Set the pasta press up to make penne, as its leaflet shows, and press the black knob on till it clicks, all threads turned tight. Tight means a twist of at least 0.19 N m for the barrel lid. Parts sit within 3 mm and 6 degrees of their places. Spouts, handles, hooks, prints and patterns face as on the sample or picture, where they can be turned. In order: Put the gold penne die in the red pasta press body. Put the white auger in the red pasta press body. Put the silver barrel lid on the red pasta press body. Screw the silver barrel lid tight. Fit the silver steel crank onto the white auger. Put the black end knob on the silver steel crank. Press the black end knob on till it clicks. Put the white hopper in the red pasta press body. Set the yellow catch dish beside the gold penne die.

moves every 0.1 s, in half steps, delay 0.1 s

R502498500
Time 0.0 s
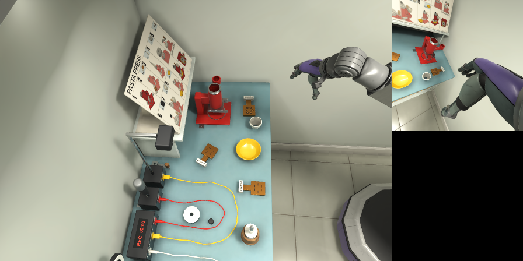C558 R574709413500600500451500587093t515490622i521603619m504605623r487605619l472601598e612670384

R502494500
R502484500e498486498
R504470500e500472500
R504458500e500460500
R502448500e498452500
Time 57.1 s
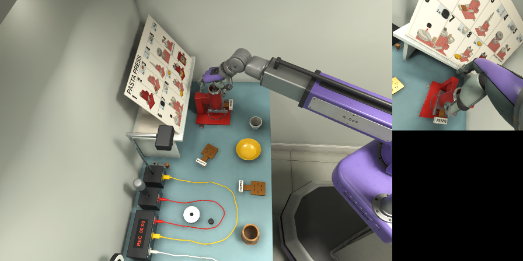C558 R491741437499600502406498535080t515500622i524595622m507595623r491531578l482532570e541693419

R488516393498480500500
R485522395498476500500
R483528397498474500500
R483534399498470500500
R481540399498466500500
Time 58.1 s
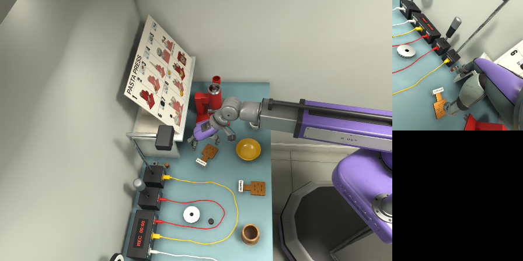C558 R482758385499600501401499486080t515500622i524595622m507595623r491531578l482532570e534707385

R476552408500468500500
R476552410500470500500
R474554408498470498500
R472556408498470500500
R472558410498472500500
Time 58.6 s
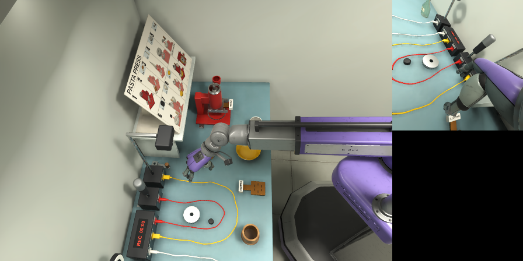C558 R474774358500600501410500455080t515500622i524595622m507595623r491531578l482532570e524718372

R472556412498474500500
R473556414498476500500
R473556416500476500500
R473552420500478500500
R479542436498484500500
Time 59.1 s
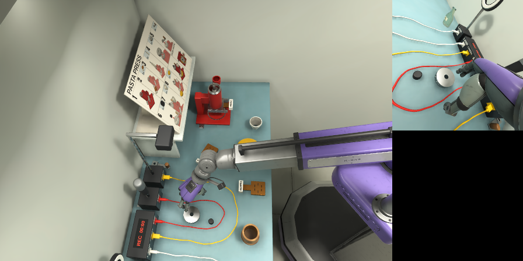C558 R466789335500600501423501436080t515500622i524595622m507595623r491531578l482532570e511732357

R487528457498490500500
R493514477498494500500
hold
hold
hold
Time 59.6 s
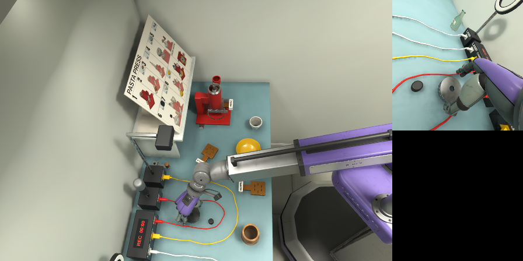C558 R463795327500600500428500431080t515500622i524595622m507595623r491531578l482532570e505738349

hold
hold
R500498504
hold
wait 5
R500512500
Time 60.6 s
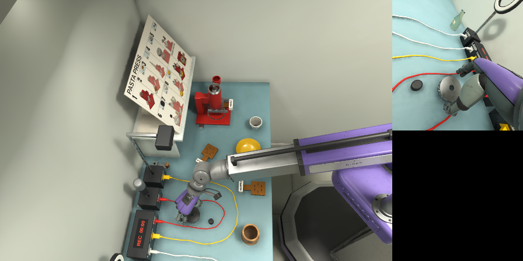C558 R463795327500600500428500431080t515500622i524595622m507595623r491531578l482532570e505738350

R500524500502498502500
R500528500
R500522500500500500500
R502512500
hold
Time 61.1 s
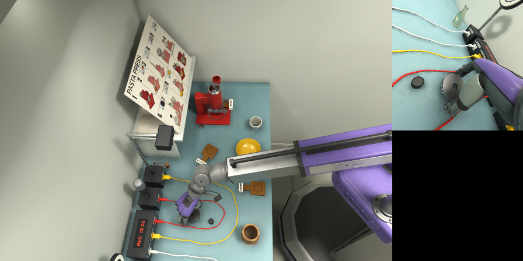C558 R463800327500600501429500430080t515500622i524595622m507595623r491531578l482532570e505743350

hold
hold
R502500500t500503500i500497501m500497500
Rt500505500i500495501m500495500
R500500502t500505500
Rt500504500i500495501m500495500
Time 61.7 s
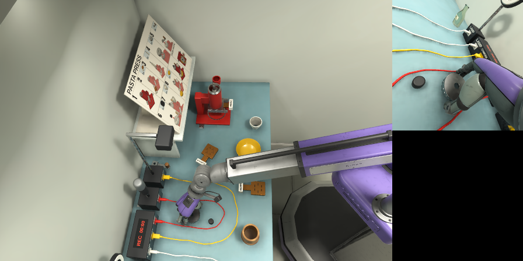C558 R463801327500600500428500430075t515502622i524592622m506592623r491531578l482532570e505744349

Rt500503500i500495500m500495500
R502498500t500503500i500495500m500495500
Rt500503500i500501500m500495500
Rt500498500m500495500
Rt500506500i500494501m500497500r500500499
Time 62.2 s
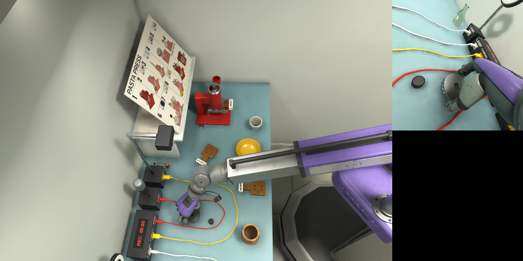C558 R463801327500600500428500430066t515506622i524587623m506586623r491531578l482532570e505744350

Rt501516499i499489500m500493499r500499496l501499497
R502496502t501524497i499486500m500490498
R502482502i499489499r500499496l502499496
R503464508t501523497i499488500m500489498r500499496l502500496
R509450527r500499496l502500496
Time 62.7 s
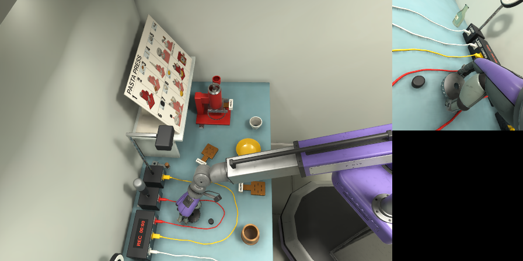C558 R463800327500600500428500430062t515508622i524585623m506584623r491530575l483531567e505743350

R518444550500504500500i499487500r500499496l501499496
R524444572r500499496l500499496
R527448586500506500500
R528448592500506500500r500499496l500500497
R528448592500506500500r500499496
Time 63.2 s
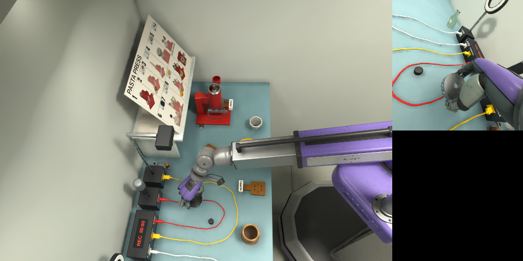C558 R467787342500600500426500432062t515508622i524585623m506585623r492529570l483530560e510731362

R528448590500506500500
R530450591t502522497r500500496l500501499
R528448592502506500500
R528448592502506500500
R528448592500506500500
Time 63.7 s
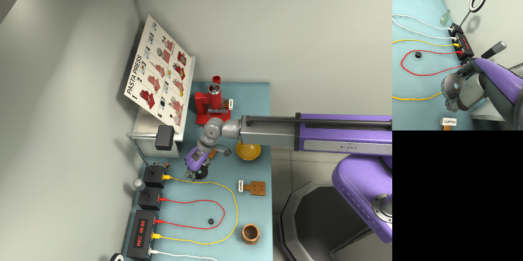C558 R474775363500600500423500436062t515508622i524585623m506584623r492528566l483531557e519720381

R530448593500506500500
R530448591
R530450589502506498500
R528450590500506498500
R528450590500506500500
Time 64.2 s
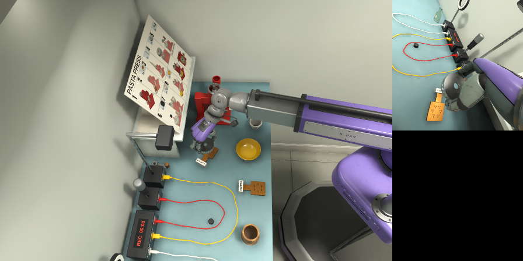C558 R482761390500600500420500440062t515508622i524585623m506584623r492528565l483531557e526709400

R528448592502506500500
R530448591502506500500
R528448592500506500500
R526452594500506500500
R524454594500506500500
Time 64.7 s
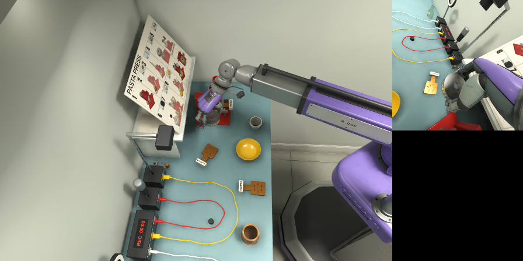C558 R489748414500600500416500445062t515508622i524585623m506584623r492528565l483531557e533698420

R524458594500506500500
R521462598502506500500
R517470599502506498500
R509480598500508498500
R500494589500508500500
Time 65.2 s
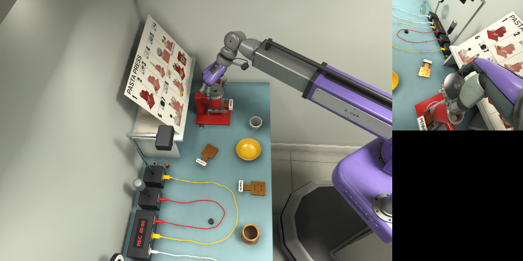C558 R495738440500600500414500450062t515508622i524585623m506584623r492528565l483531557e537690442

R495506565
R494510539502504500500
R498504518
hold
hold
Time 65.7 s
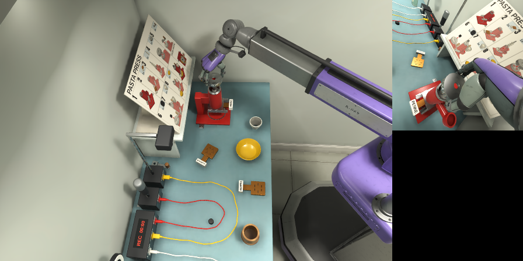C558 R494739455500600500411500454062t515508622i524585623m506584623r492528565l483531557e535691455

hold
hold
R502498500
R502498498
hold
hold
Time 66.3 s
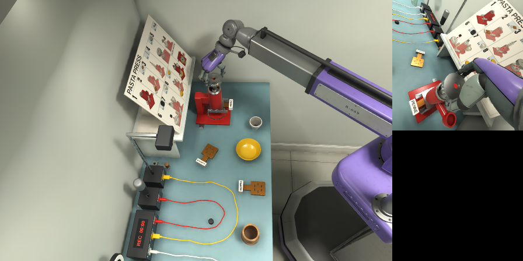C558 R493740455500600500411500454062t515508622i524585623m506584623r492528565l483531557e535691454

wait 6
R504494498
hold
hold
hold
R502504500500494502500
R500514500498488502500
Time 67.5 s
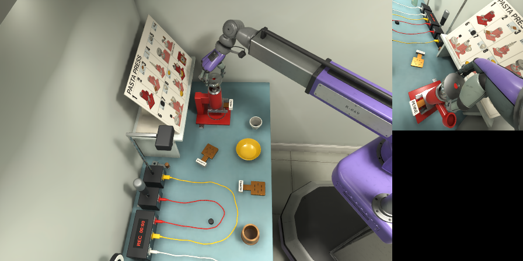C558 R493739455500600500411500453062t515508622i524585623m506584623r492528565l483531557e535691454

R500524500498484500500
R502528500500480500500
R502526500500480500500
R502522500496484498500
R502520500494490497500
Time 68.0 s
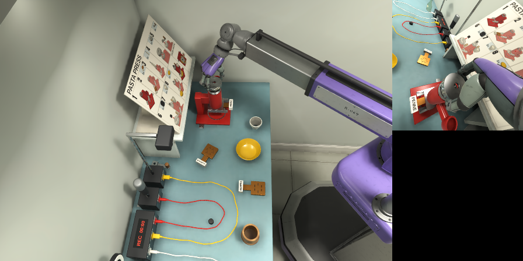C558 R493746455500600499420499440062t515508622i524585623m506584623r492528565l483531557e532696458

R502518500494494497500
R502514500498496498500
R502510500
R504508498504500502500
R504508498507500505500
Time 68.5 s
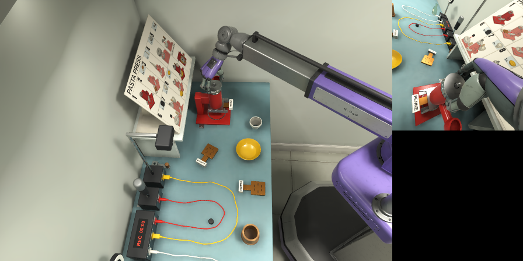C558 R493751455502600496423499436062t515508622i524585623m506584623r492528565l483531557e530701461

R504504498506500503500
hold
hold
R504502500500524502500
R504502500500552502500
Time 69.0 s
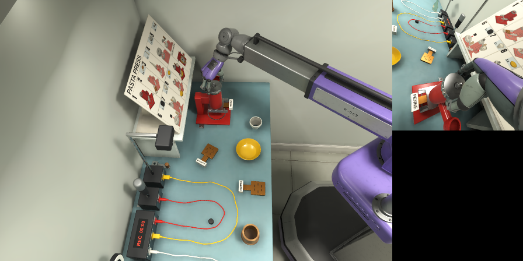C558 R493752455500600500422500438062t515508622i524585623m506584623r492528565l483531557e531702459

R504502500500578500500
R504502500500596500500
R504502500500602502500
R504502500500604502500
R506502499500606502500
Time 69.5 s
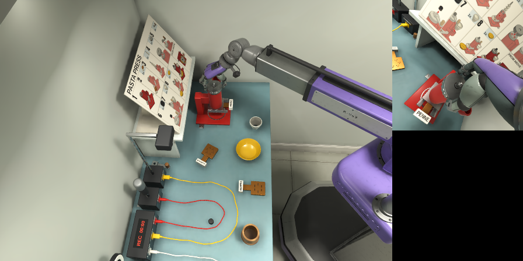C558 R493752455500600500401500510062t514508622i524585623m506585623r492528565l483531557e540702443

R504502500502602500500t504521497i497486500r500501498
R504502500502602500500
R504502498502604500500
R504502498502604500500
R504502498502606500500
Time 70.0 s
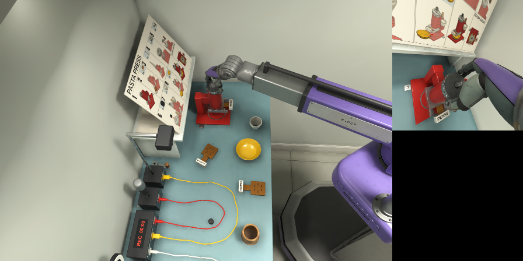C558 R493752455500600499441501581062t516509622i523586623m506585623r492529564l483531557e534702422

R504500498502604500500
R502500500502604500500
R502502500500604500500
R502500500500604498500t500521497i499485500
R502500498500604498500
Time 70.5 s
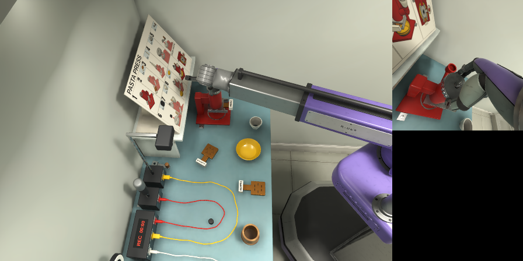C558 R494752455499600500540501592062t517509622i523586623m506585623r492529564l483531557e512702417

R502500498500602498500
R502500500500588498500
R502500500500568498500
R504500500500540498500
hold
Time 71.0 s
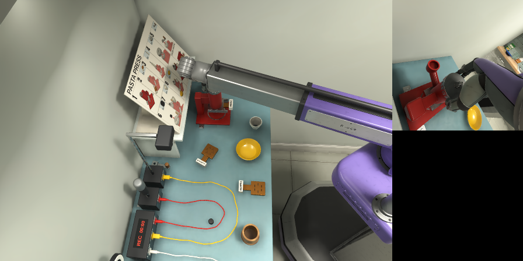C558 R494752455500600500592500540062t515509622i524586623m506585623r492529564l483531557e493702428

R504500500500504500500
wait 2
Rt501516498i499490500m500491499
Rt500505500i500497500m500497500r500500499
Rt500499500i500501500m500501500r500500501l500500501
R502498500500496500500r499500500l499500500
R502498500500474500500i500501500m500501500r500500499l500500499
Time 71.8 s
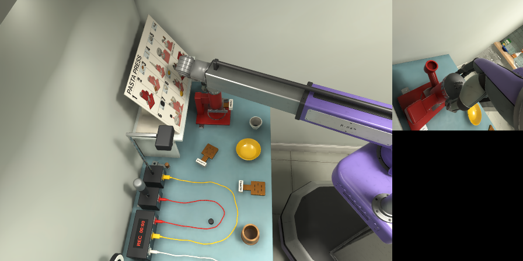C558 R494752455500600500593500537064t515507622i524586623m506586623r492529565l483531557e492702430

R502498500500448500500t500499500i500501500m500501500r500500499l501500500
R504498498500422500500t500497500i500503500m500503500l501500500
R504498500500402500500t499493499i500506499m500507500r500500503l500499504
R504498500502394500500t499495499m500506500l500500508
R502498498502394502500t500498500r499502509l500499508
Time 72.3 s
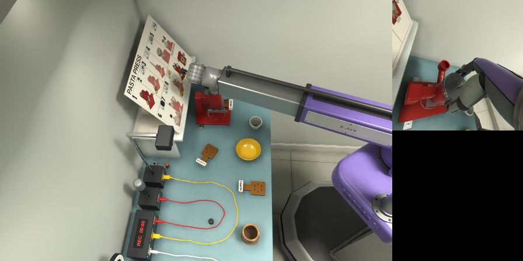C558 R494753455501600499554500584075t515502622i524592622m506592623r492529566l483531558e503702420

R502496498500392502500l500501508
R504496500500394502500t500501500r500501504
R504496502500392502500r500501503l500502504
R504498500500392504500r500501503l500501502
R502496500500394504500l500501502
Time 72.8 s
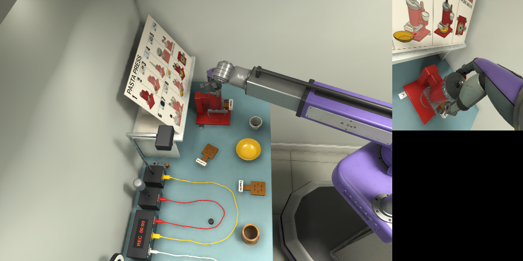C558 R494753455501600499461501592077t515502622i524594622m506594623r492531575l482532567e527702418

R502496502500392504500r500500502l500501502
R502496502500392502500
R504496502498394502500
R502496502498392502500l500500502
R502496502498392502500
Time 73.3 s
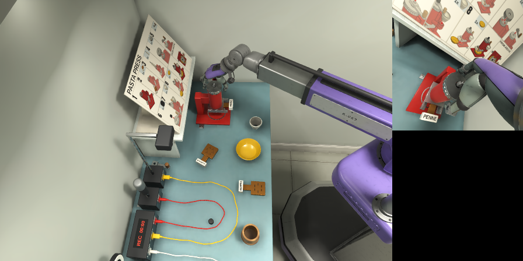C558 R494753455501600500402501519077t515502622i524594622m506594623r492531578l482533570e541702435

R500498502498394502500l500500501
R502496502496394502500
R502496502496410500500
R502496502498430500500
R502496500498460500500
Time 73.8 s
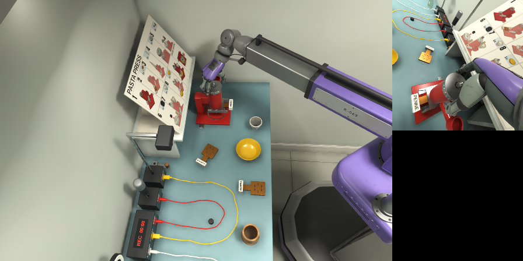C558 R493753455500600501423500436077t515502622i524594622m506594623r492531578l482533571e533702457

R502496500498484500500
hold
hold
R504500500t500503500i500497501m500496500
Rt500504500i500495501m500495500
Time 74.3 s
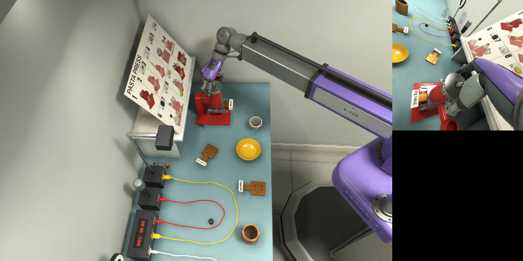C558 R493752455500600500431500427077t515502622i524593622m506593623r492531578l482533571e529702461

Rt500504500m500495500
Rt500504500i500495500m500495500
Rt500503500i499501500m500495500
Rt500503500m500499500
Rt499500500i499500500
R502498500500504500500t500506500i500492501m500495500r500500498l501500499
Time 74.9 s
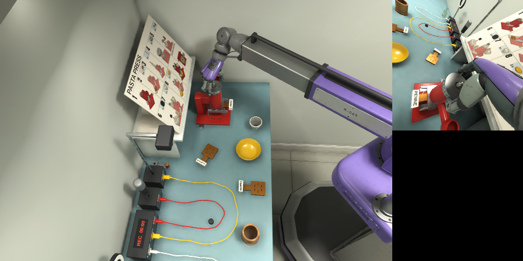C558 R493753455500600500431500427067t515507622i524590623m506588623r492531578l482533571e529702461

R502498500500526500500t501514499i500488501m500490499r500499496l501499496
R502498500500552500500t501521498i499487501m500488499l502499496
R504498500500580500500t501521498r500499496l502499496
R504498500502598500500t501522497i499488500m500489498r500499496l502500496
R504498500502604500500r500499496l501499496
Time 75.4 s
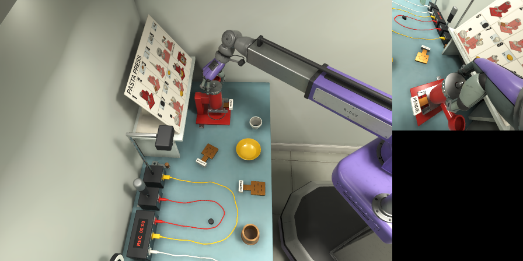C558 R493753455500600499411500455063t515508622i524587623m506586623r492530575l483532566e535702454

R504498500502606502500t502521497r500499496l501499496
R504498498502606502500r500499496l500499496
R504498498502608502500i498489500r500499496
R504498498502608502500t503520497i498488500r500499496l500500497
R502498498502606500500r500499496
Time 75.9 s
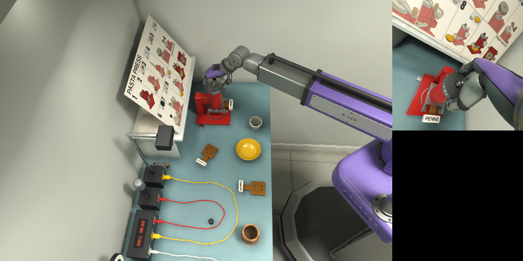C558 R493753455500600499412501548062t515509622i525587623m506586623r492529569l483530560e540702430

R502498500502606500500
R502496500502606500500
R502496500502608500500r500501498l500501499
R502496500502608500500
R502496500502608500500
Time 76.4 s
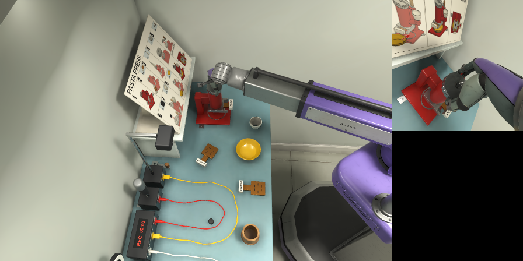C558 R493753455500600499489501599062t516509622i524587623m506586623r492528566l483531557e523702417

R502496500500608498500m500489499r500501498
R502496500500610498500
R502496500500604498500
R502496500500590498500
R502496500500570498500
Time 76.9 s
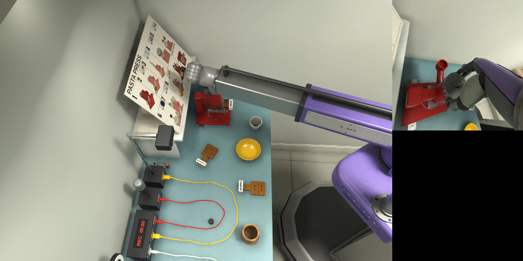C558 R493753455499600500576501565062t516509622i524586623m506586623r492529564l483531556e498702423

R502496500500542498500
hold
hold
R502494500t501516498i498491500m500491499
Rt500505500i499497500m500497500
Rt500499500i500501500m500501500r500499500
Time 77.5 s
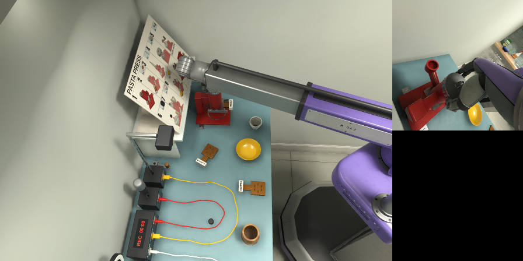C558 R493753455500600500593500537062t515509622i524586623m506586623r492529564l483531556e492702430

R504494500500496500500r500499500
R504494500500474500500i500501500m500501500r500501500
R502496500500448500500t500499500i500501500m500501500r500501500
R502498498500422500500t500497500i500503500m500503500
R504498498500404500500t499493500i500506499m500506500r500500503l500500502
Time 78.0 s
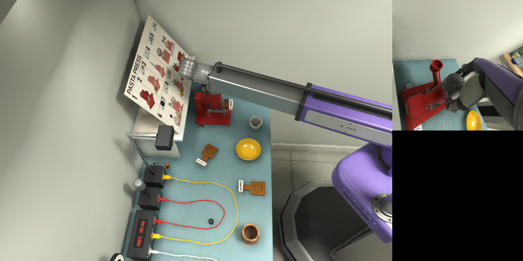C558 R493753455500600500580500559067t516506622i524589623m506588623r493529565l483531556e495702426

R504498498502394500500t499495500r499501505l500499506
R504498498502392502500r499500506l499500510
R504498500500392502500m501501500l500500506
R504498500500394502500r500501503l500500505
R504496500500392502500t500501500i500499500r500501503l501500505
